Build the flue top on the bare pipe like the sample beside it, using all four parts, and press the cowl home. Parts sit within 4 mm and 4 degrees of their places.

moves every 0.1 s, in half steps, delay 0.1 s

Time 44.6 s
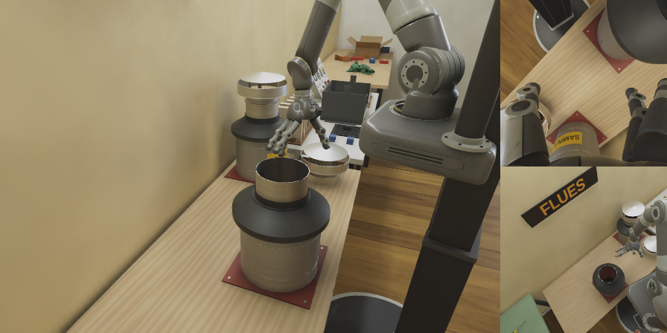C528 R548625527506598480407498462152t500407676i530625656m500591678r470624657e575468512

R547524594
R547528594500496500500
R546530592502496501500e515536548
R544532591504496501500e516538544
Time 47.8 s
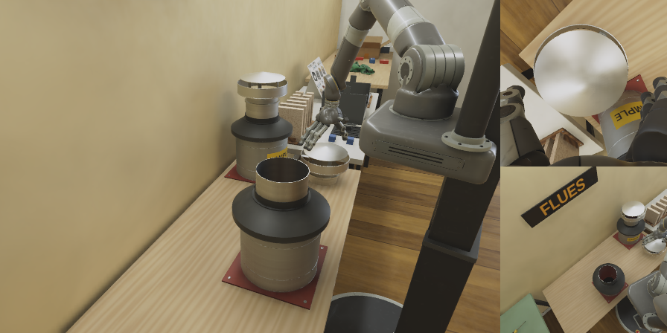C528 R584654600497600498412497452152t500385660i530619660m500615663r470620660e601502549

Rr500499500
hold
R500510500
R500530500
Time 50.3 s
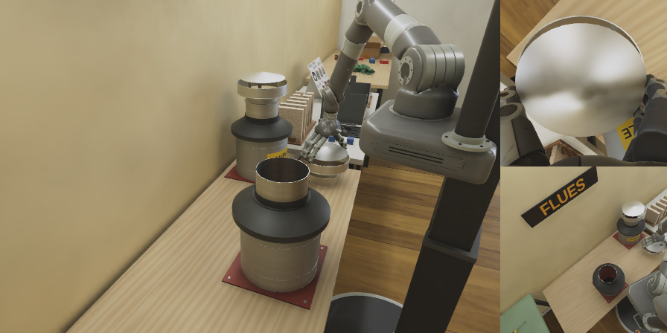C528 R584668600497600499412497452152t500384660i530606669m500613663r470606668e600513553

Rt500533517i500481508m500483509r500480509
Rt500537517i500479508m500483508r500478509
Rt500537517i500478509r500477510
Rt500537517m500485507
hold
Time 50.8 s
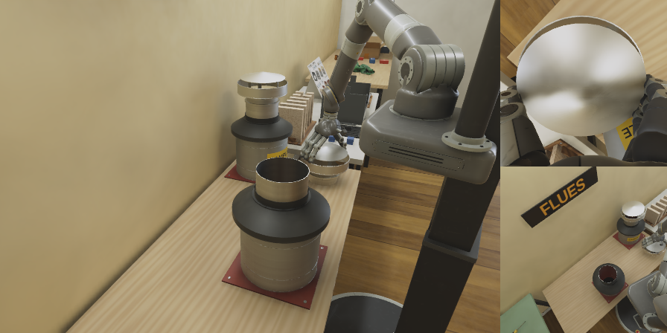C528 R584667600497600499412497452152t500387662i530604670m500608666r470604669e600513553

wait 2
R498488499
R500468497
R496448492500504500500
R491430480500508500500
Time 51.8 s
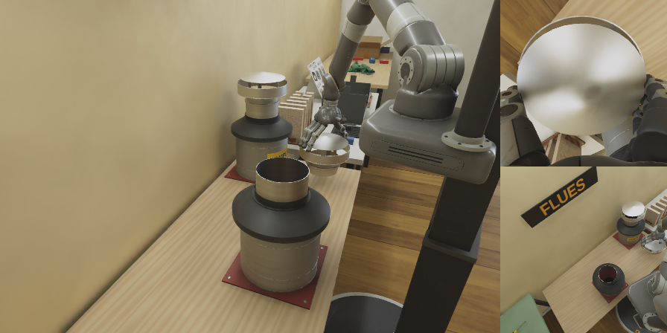C528 R581649593497600500408497460152t500387662i530604670m500608666r470604669e597495545

R469414440498520499500
R470414439500520500500
R468416438500520500500
R468418435498520499500
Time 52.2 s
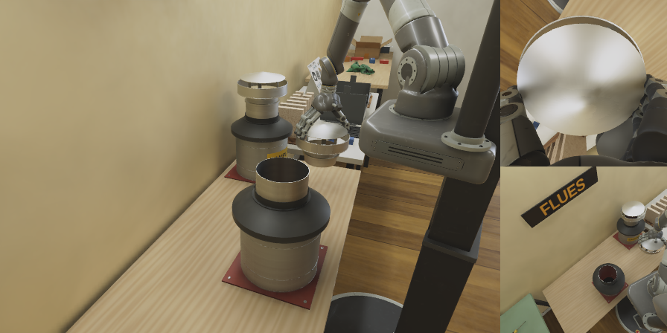C528 R574631580497600500403498475152t500387662i530604670m500608666r470604669e592477530

R467422434497520500500
R464424431497520500500t500535516m500484508r500476510
R464426431498520499500
R462428430498518499500
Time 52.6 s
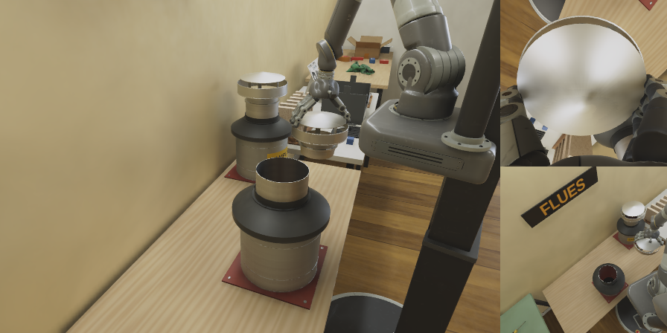C528 R567614565497600500400497491152t500387662i530604670m500608666r470604669e589463513

R462430427498518499500
R463432425498518499500
R464432424497518500500
R466434422499516502500
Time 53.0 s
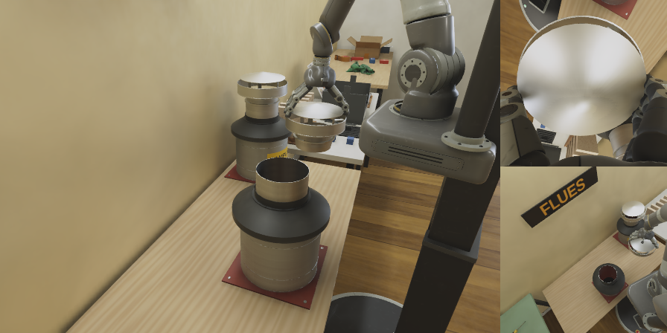C528 R558599549498600501400498506152t500387662i530604670m500608666r470604669e590453493

R468436419500514500500
R469436418498514499500
R469438418498514499500
R471442416497512500500
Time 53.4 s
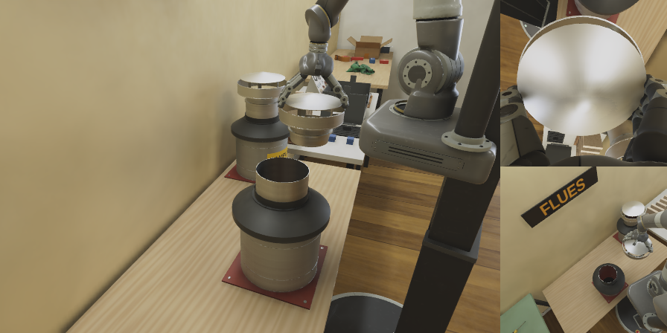C528 R552587533498600501401497517152t500387662i530604670m500608666r470604669e598448475

R472448412497512500500
R467454408498512499500
R463462407498512499500
R461470406497512500500t500534515m500483508
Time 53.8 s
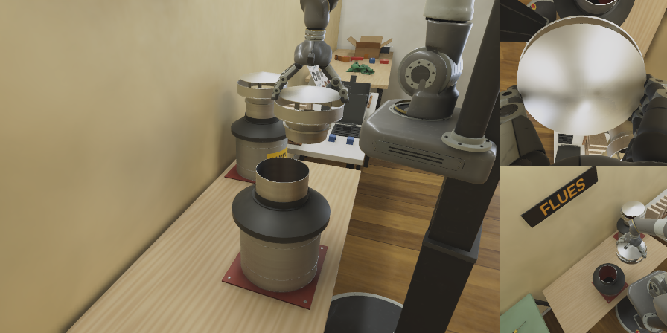C528 R545574512498600501404498528152t500387662i530604670m500608666r470604669e608446462

R460478404499512502500
R460484404499510502500
R458490403497510500500
R455494403497510500500
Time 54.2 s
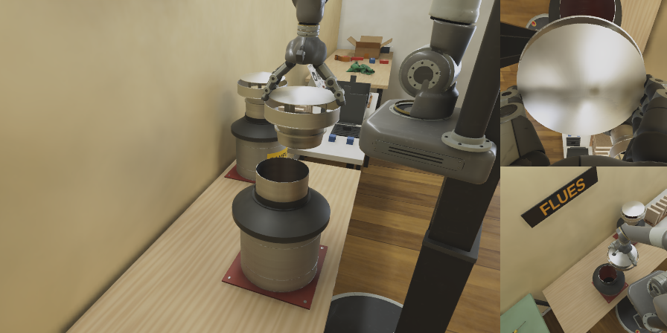C528 R536570491498600502407498537152t500387662i530604670m500608666r470604670e613446456

R457498405497510500500
R458500406499510502500
R462504417499510502500
R470508433497506500500
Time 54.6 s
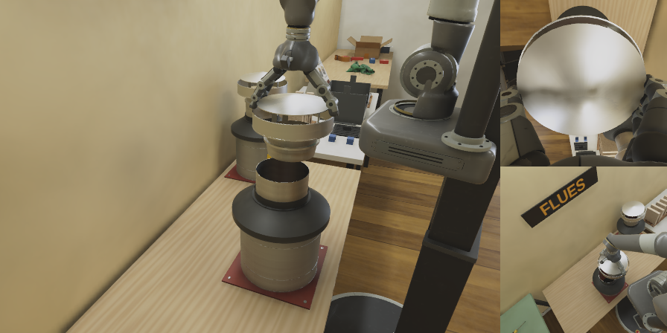C528 R527570469498600502411498545152t500387662i530604670m500608666r470604670e609446457

R479512457497504500500
R486512476
R495506488
hold
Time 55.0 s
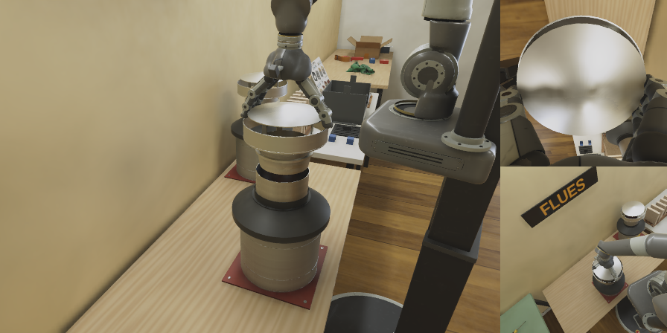C528 R522573459499600501413498549152t500387662i530604670m500608666r470604670e603446459

hold
hold
hold
hold
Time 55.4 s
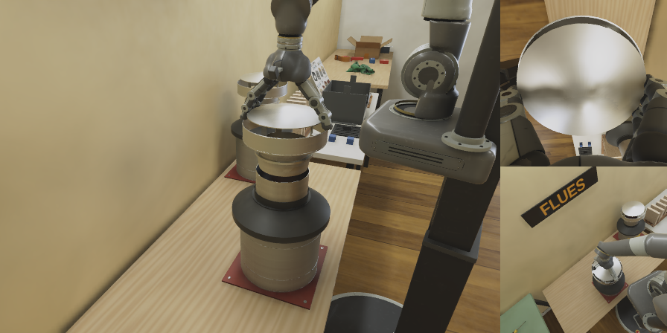C528 R522573458498600501413498549152t500387662i530604670m500608666r470604670e603446459

hold
R502496501
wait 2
Rt500533515m500482508r500475510
hold
R502502501502500501500
R500510500
R500516500503500500500
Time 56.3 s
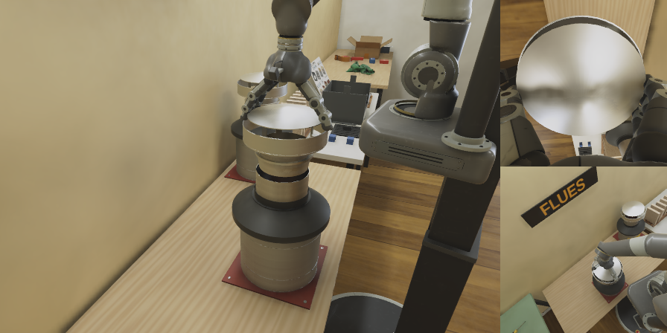C528 R522574459498600501413497549152t500387661i530603670m500607666r470604670e603446459

R499518502
R499522502
R500524500
R503526500
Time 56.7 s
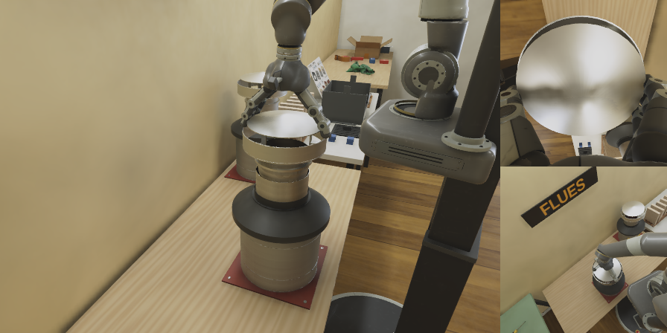C528 R521580459498600502413497549152t500387661i530603670m500607666r470604670e599447461

R503530500
R500526500
R500516500
R502510501
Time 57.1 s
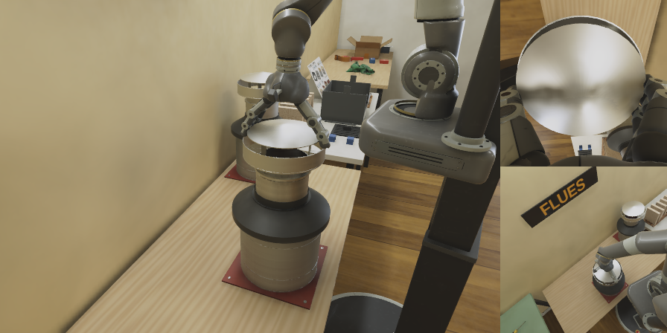C528 R521586459498600502413497549152t500387661i530603670m500607666r470604670e593447464

R503508500
R503510500
R503514500500500500500
R503520500
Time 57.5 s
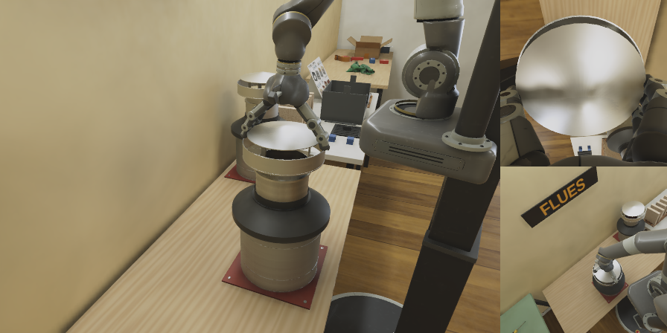C528 R521587459497600502413497549152t500386661i530603670m500607666r470603670e592448464

R503524500t500538517i500479509m500485507r500478509
R503524500
hold
hold
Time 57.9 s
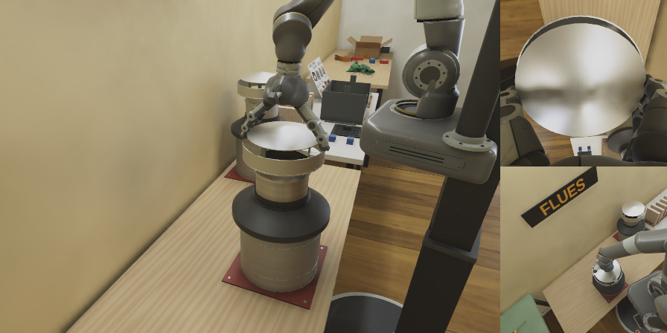C528 R521588459497600502413496549152t500386661i530603670m500607666r470603670e591448465

R503518500
R503512500
R503504500
R503498500
R503492500
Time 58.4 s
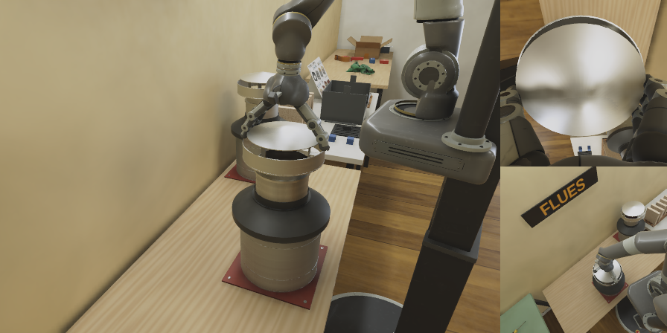C528 R521587459497600502413497549152t500387661i530603670m500607666r470603670e592448464

R503488500
R503488500
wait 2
Rt500518510i500489505m500492504r500489505
Rt500499500i500500501m500499500r500500501
Rt500498499i500501499m500502499r500501499
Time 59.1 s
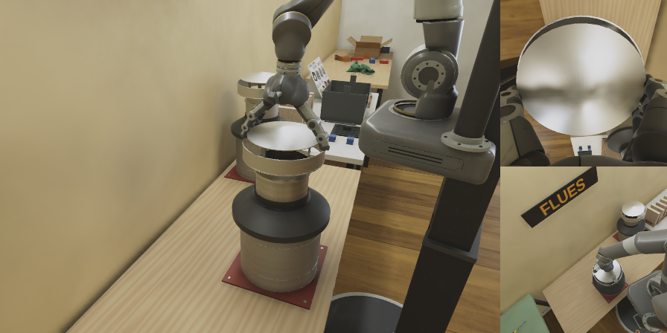C528 R521587459498600502413497549152t500387661i530604670m500607666r470604670e592448464

R503488500t500497498i500503498m500503499r500502498
R503494500t500497496i500504496m500505498r500504496
R500496500t500496495i500513491m500507497r500513491
R499482502i500512492m500506497r500513492
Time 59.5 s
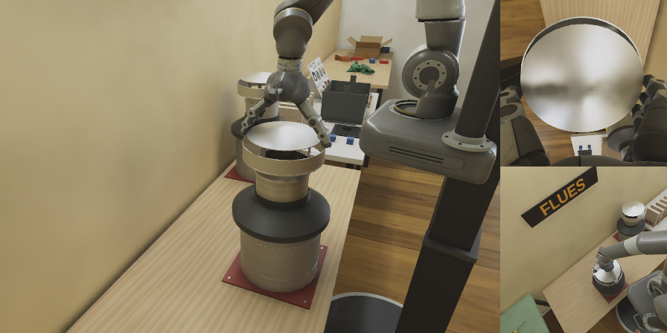C528 R522585459497600502413497549152t500384660i530606668m500611664r470606668e594447463

R500464500m500505497
R501444496t500498499m500503498r500504498
R499432492
R497428479
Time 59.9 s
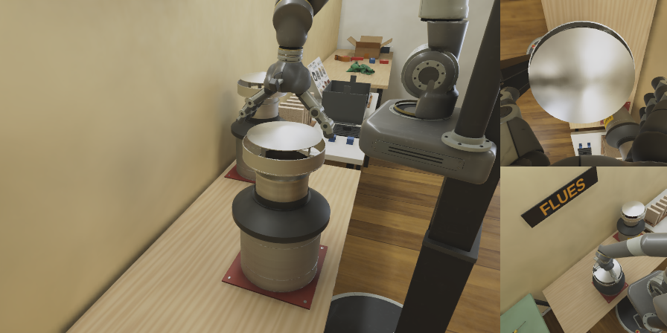C528 R522580459497600502413496549152t500381656i530618661m500616661r470618660e600446460

R495426465m500501499
R497426453
R498428449
R497438453
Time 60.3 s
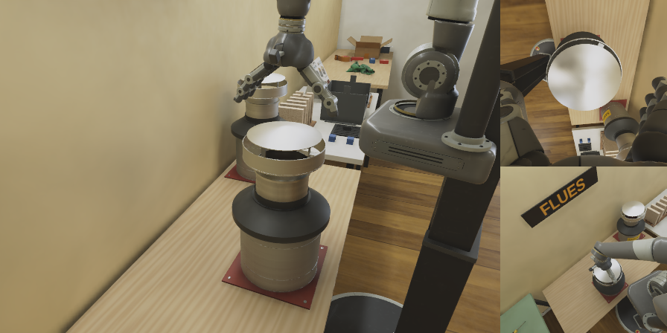C528 R521561451497600503413496549152t500380656i530618660m500618660r470619660e610446455

R495448459
R496462471
R497474482
R499486492
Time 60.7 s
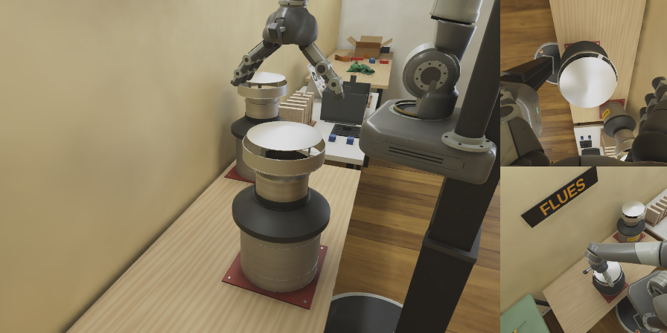C528 R520550443497600503413496549152t500380656i530618660m500618660r470619660e614446453

hold
hold
hold
hold
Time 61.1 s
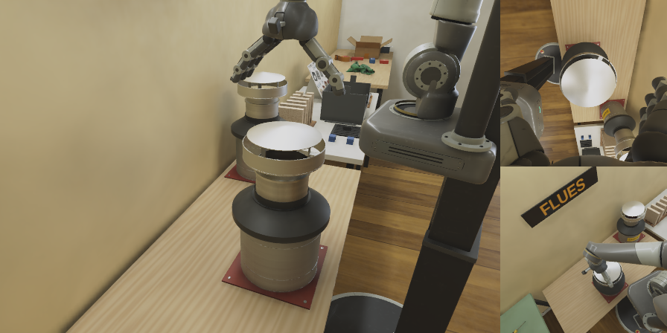C528 R520548441497600503413497549152t500380656i530618660m500618660r470619660e614446453

hold
hold
hold
hold
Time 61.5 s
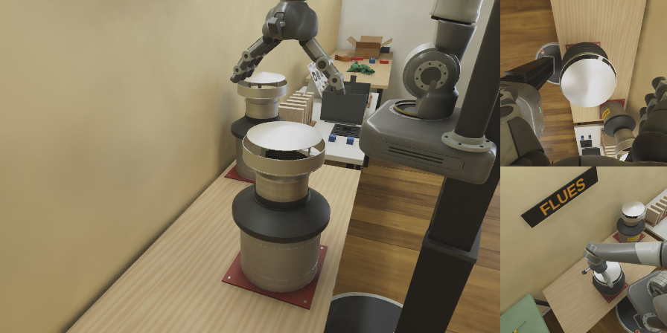C528 R520548441498600502413497549152t500380656i530618660m500618660r470619660e614446453

hold
hold
hold
hold
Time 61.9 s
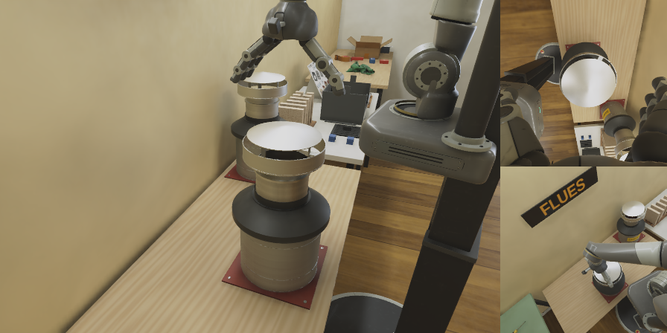C528 R520548441498600502413497549152t500380656i530618660m500618660r470619660e614446453

done
